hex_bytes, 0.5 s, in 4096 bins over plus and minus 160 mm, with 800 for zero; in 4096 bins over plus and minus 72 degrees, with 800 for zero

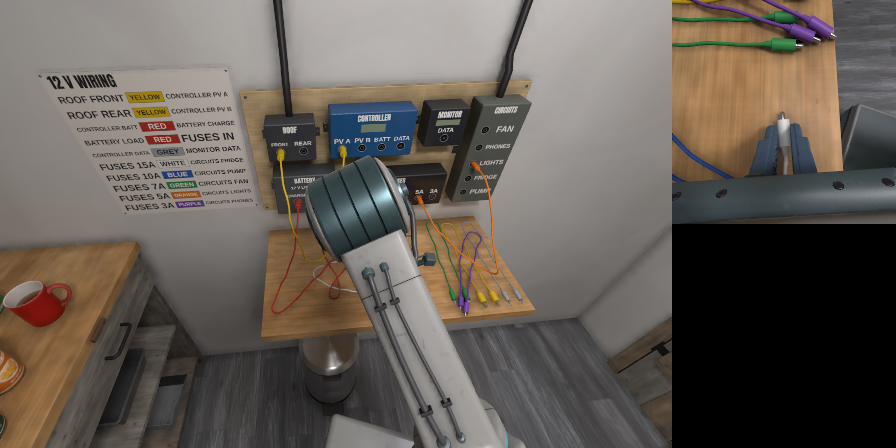R 212 701 463, 50 86 10, 18 1 -98, 13. Base. Head 15 43. Camera 1577, 0 68 73, 100 0 0

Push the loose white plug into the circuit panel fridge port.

8997F575D7F58037C6FFF800800800800800
